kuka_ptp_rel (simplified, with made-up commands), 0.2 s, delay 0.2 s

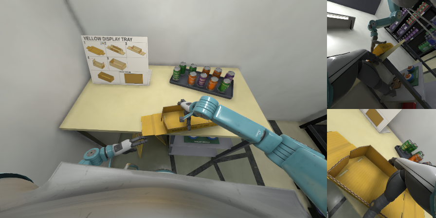R joints 43 30 -64 111 26 -77 51, 432 -71 892, -11 2 -99, 95 30 -10, 96, tips 16 -37 106, 21 130 107, 4 130 109. L joints -22 23 -4 91 121 -54 -118, 282 159 794, 37 -60 -71, -38 60 -71, 94, tips 15 8 124, 21 -102 125, 5 -101 125. Torso joints 374. Base. Camera 118 8 1418, 56 6 -83, 10 -99 0

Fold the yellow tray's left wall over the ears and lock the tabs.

R: PTP_REL {A1 -0.01, A2 -0.04, A3 -0.01, A4 -0.09, A5 -0.01, A6 0.04, A7 -0.02}
R: SET_thumb({thumb_x -0.3, thumb_y 0.8, thumb_z 1.0})
L: PTP_REL {A1 -1.00, A2 3.13, A3 -1.26, A4 6.60, A5 -1.87, A6 4.80, A7 5.75}
L: GRIP(84.9)
L: SET_thumb({thumb_x 0.1, thumb_y -5.0, thumb_z 0.0})
L: SET_index({index_x -0.1, index_y 4.9, index_z 0.0})
L: SET_middle({middle_x -0.5, middle_y 4.4, middle_z 0.1})
